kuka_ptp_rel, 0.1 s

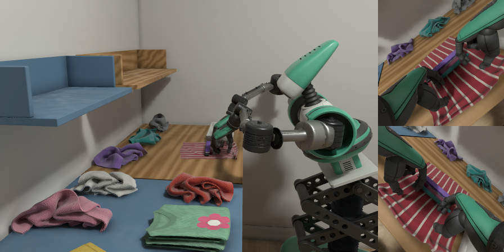R joints -21 118 49 127 87 -49 50, 527 -147 22, -12 13 -98, 95 30 -7, 30, tips 15 24 124, 24 69 125, 7 69 125, -10 41 66, -21 39 60. L joints 117 33 -86 119 64 -79 82, 520 -26 22, -10 -14 -99, -98 16 7, 30, tips 15 -24 125, 24 -69 126, 6 -68 125, -10 -40 66, -22 -39 59. Torso joints 57. Base. Camera 437 1544 511, 15 -96 -23, -99 -15 0

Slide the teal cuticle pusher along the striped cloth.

R: PTP_REL {A1 -0.36, A2 0.68, A3 0.12, A4 -0.95, A5 0.42, A6 0.35, A7 -0.42}
L: PTP_REL {A1 -0.16, A2 -0.06, A3 -0.02, A4 -0.67, A5 -0.05, A6 0.30, A7 -0.55}
L: GRIP(30.6)
